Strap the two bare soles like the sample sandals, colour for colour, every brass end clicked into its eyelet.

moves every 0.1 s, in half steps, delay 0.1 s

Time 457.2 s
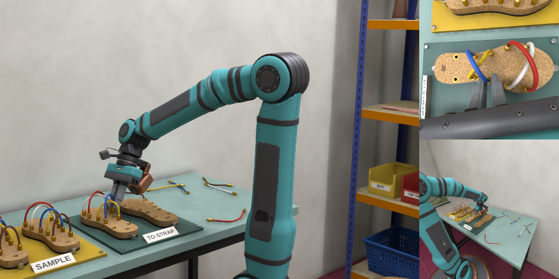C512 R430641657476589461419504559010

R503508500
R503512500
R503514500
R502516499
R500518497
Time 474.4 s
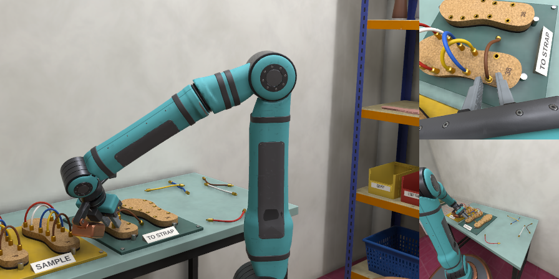C512 R434644633524577559594497465024

R497450482478516510500
R504440494471540515500
R513444510470566518500
R521456521472584521500
R523470526478596522500
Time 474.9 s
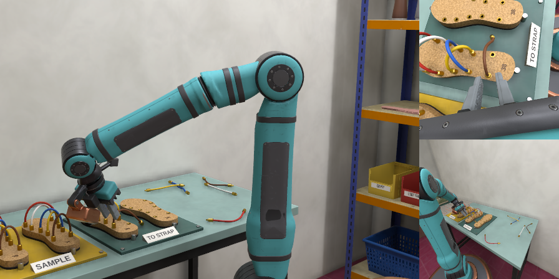C512 R434635632528587542585498447024

R524480527482602520500
R523486525487604518500
R521490525489606520500
R521492523493604519500
R521492522497606521500
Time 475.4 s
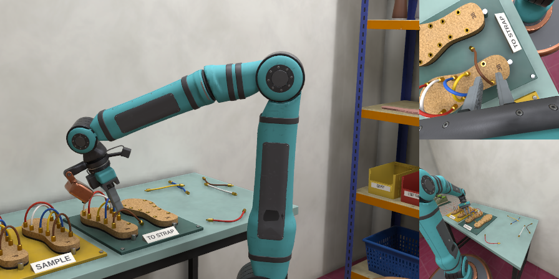C512 R438632637532594507527498404024

R521492521501604519500
R519492521503606519500
R520492520504604518500
R517492520506606517500
R518492520509606516500
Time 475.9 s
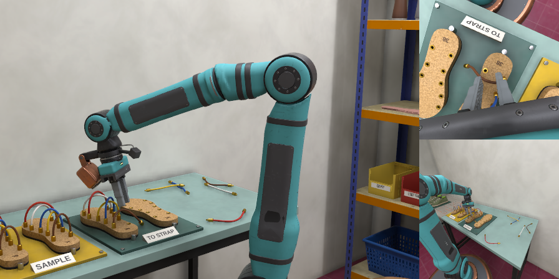C512 R441631641521597491466499406024

R518494521511606515500
R520496521513604513500
R519494520516604513500
R521496522517606511500
R520496524519606508500
